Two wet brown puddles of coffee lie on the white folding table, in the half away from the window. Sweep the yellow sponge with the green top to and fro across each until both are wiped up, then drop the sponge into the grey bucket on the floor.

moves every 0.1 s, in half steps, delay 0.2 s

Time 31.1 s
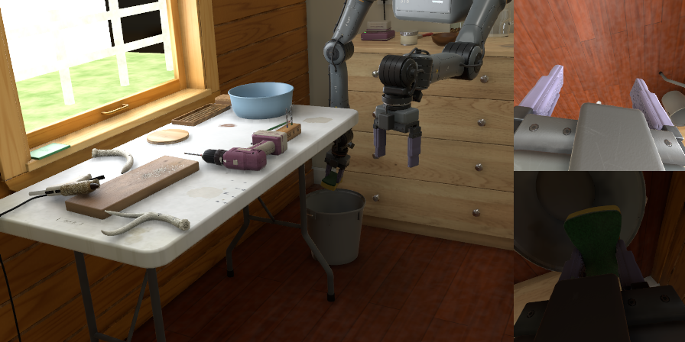C521 R567753876482595525416471546043e573611854 L577635604500600500441500581094e634591672

R500500500500500500537
hold
hold
hold
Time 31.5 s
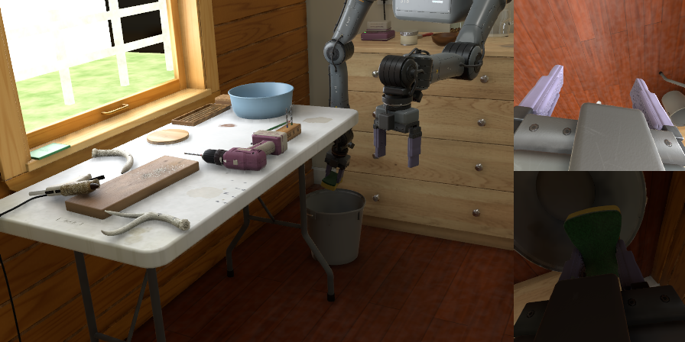C521 R567753876482595525416471546043e573611854 L577636604500600500441500581094e634592672

hold
hold
hold
hold
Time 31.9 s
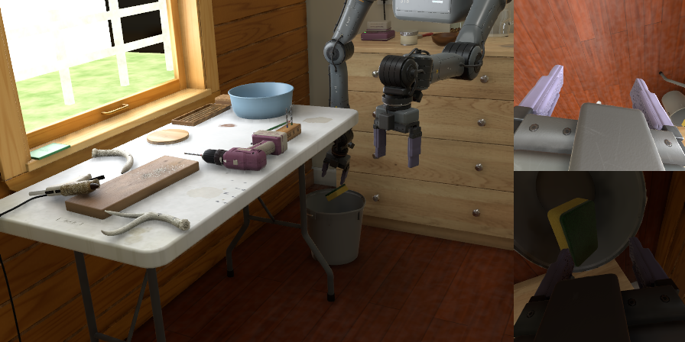C521 R567753876482595525416471546080e573611854 L577636604500600500441500581094e634592672

R502494498500500500504
R505474493
R506454487500500500510
R508440485
